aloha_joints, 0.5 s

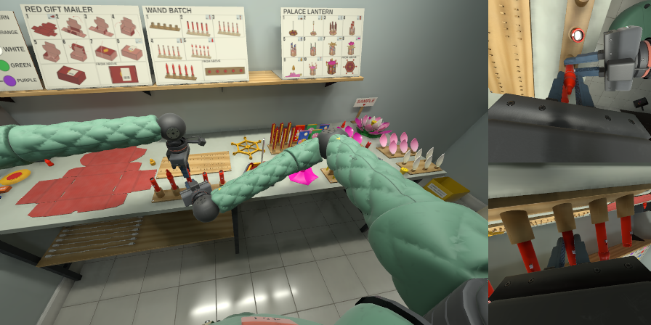R joints 78 21 -110 124 -8 -80 101, 642 151 73, 86 40 -31, -42 91 0, 18. L joints 91 48 -96 122 87 -85 162, 645 153 137, 0 0 -100, -100 3 0, 22. Torso joints 626. Base. Camera 146 -10 612, 74 -11 -67, -15 -99 0
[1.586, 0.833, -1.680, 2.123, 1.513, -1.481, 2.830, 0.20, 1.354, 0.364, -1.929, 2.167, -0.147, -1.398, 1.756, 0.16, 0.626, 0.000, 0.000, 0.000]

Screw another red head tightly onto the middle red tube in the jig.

[1.588, 0.833, -1.698, 2.122, 1.505, -1.461, 2.533, 0.16, 1.353, 0.364, -1.929, 2.165, -0.147, -1.397, 1.756, 0.00, 0.626, 0.000, 0.000, 0.000]
